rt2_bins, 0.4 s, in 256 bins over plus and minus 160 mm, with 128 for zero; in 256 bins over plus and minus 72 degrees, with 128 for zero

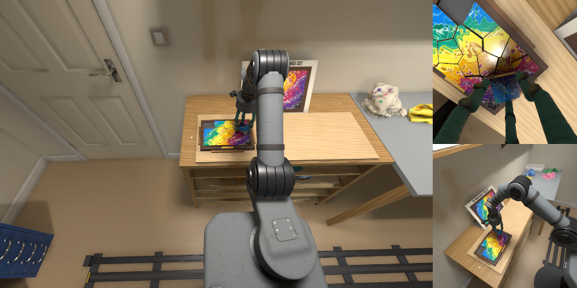R 635 9 91, -1 -1 -100, 100 -8 -1, 62. Base. Camera 13 167 814, 58 -2 -82, -3 -100 0

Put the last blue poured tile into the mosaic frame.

0 154 213 127 128 128 164 143 128 128 128
